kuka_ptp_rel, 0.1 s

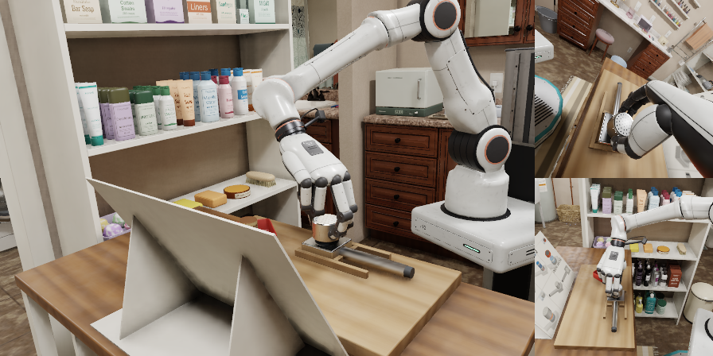R joints 7 21 96 7 93 -146, 549 51 93, -1 -1 -100, -16 99 -1, 50, tips 22 29 177, 34 101 178, 9 101 177, -14 61 79, -31 59 72. Torso joints 432. Base. Camera 982 779 446, -37 -88 -28, -91 40 -6

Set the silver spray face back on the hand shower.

PTP_REL {A1 0.45, A2 -3.93, A3 5.20, A4 5.79, A5 -9.01, A6 10.10}
GRIP(35.3)
